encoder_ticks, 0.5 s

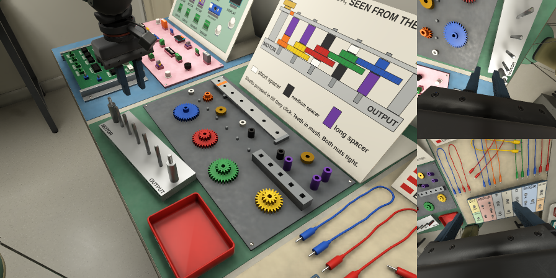R joints 135 67 -109 103 -68 108 -144, 659 -479 282, 0 0 -100, 0 -100 0, 110. L joints 115 50 -98 131 109 -88 -3, 548 151 106, 0 0 -100, -99 -13 0, 27. Torso joints 483. Camera 421 -437 485, 34 63 -70, 86 -51 -4
3584,2812,804,3218,1269,3275,411,110,3355,2622,935,3536,3290,1041,2009,27,483

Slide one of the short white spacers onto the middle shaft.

3585,2813,805,3219,1269,3276,412,110,3303,2609,901,3416,3220,1054,1843,27,483
